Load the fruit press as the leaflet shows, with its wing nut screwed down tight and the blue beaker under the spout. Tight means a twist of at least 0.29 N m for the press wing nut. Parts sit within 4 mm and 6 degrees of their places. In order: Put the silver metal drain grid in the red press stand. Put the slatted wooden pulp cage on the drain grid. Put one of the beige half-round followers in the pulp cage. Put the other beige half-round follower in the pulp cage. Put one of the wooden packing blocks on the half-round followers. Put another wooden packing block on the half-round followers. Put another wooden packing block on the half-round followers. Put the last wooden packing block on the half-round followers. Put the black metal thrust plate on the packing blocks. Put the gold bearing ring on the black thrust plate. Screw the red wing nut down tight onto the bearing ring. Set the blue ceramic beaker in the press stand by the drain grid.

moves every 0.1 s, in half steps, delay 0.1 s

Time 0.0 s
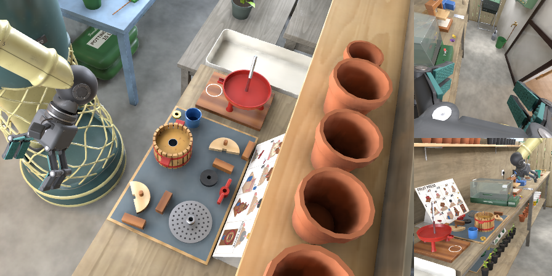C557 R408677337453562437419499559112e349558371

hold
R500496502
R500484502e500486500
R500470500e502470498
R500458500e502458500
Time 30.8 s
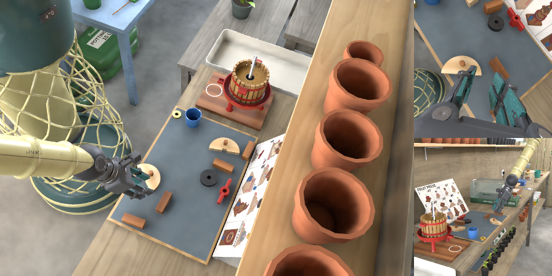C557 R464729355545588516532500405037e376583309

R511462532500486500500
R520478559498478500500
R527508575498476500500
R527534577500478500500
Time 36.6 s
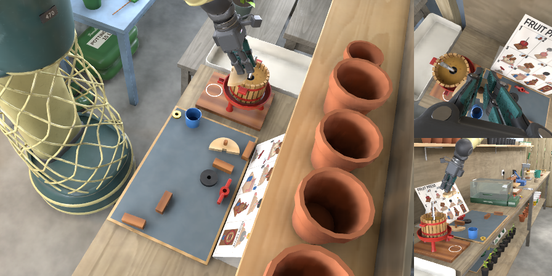C557 R538674431546588488475500403013e431556375

R572496563500514498500e551530570
R568504559498512498500e548536566
R560504552498510498500
R546506542500506498500
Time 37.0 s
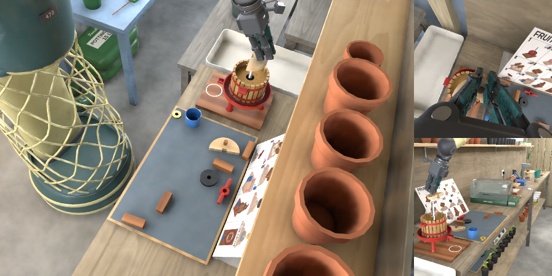C557 R553673444544588483465499406013e442563390

R531504527500504498500
R514502513
hold
hold
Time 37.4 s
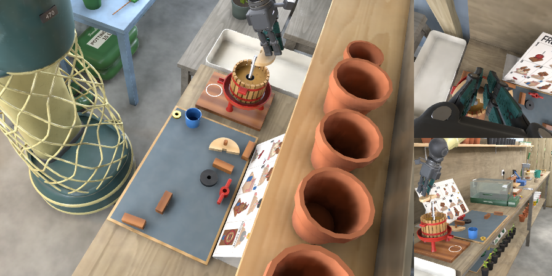C557 R559674449544588481462499407013e447567398

hold
R500500500
hold
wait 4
R500518500
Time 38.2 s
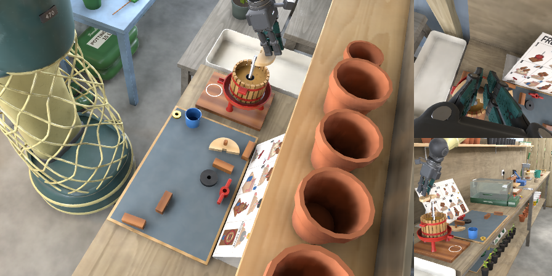C557 R559674449545588481462500407013e447567398

R498536500
R498552502500502500500e514522505
R496556502e516526507
R494558502e516524511
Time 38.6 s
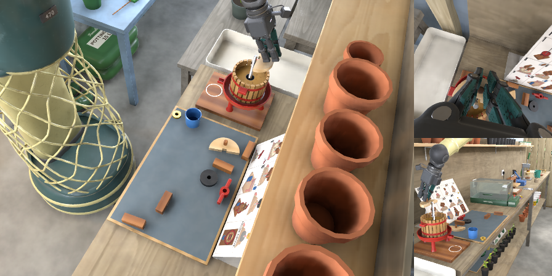C557 R559683449544588481462500408013e449570399

R494550504500500498500e514520511
R494538504
R494528502
R496514502
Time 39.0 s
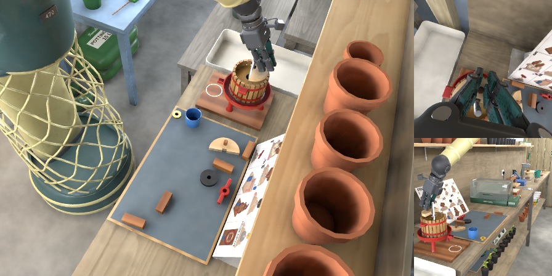C557 R558693450545587481461500408013e452575401

hold
hold
hold
hold
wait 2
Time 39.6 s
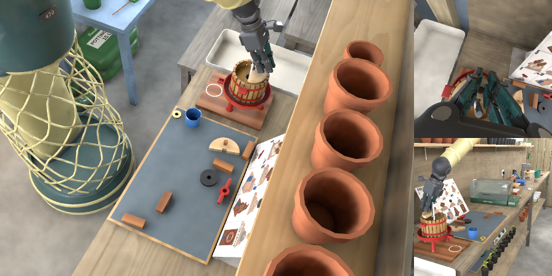C557 R557694450545587481461500408013e453575402

R500504500
R502512498
R502516498
R500518500
R500522500
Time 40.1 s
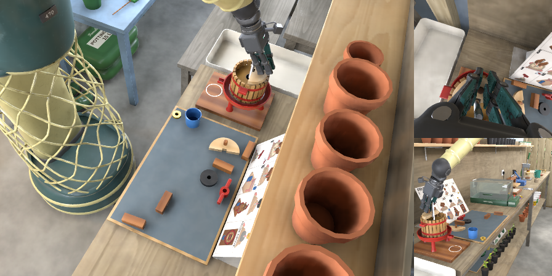C557 R557696450545587481461500408013e453577402

R502524500
R504524500e508522492
R504516500e507524482
R502508498
